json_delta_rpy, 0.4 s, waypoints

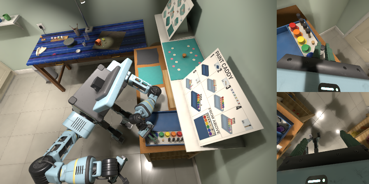R 469 -334 234, 0 0 -100, 0 -100 0, 110. L 559 -62 133, 75 -14 -65, -21 -98 -4, 15. Base. Camera 672 -261 1127, -35 41 -84, 87 48 -12

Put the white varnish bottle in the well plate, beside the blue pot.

{"right": {"position": {"x": 0.0, "y": 0.0, "z": -0.3}}, "left": {"position": {"x": 0.8, "y": -0.6, "z": -1.6}, "rotation": {"roll": -0.1, "pitch": 0.1, "yaw": 0.0}, "grip": 0.09}}
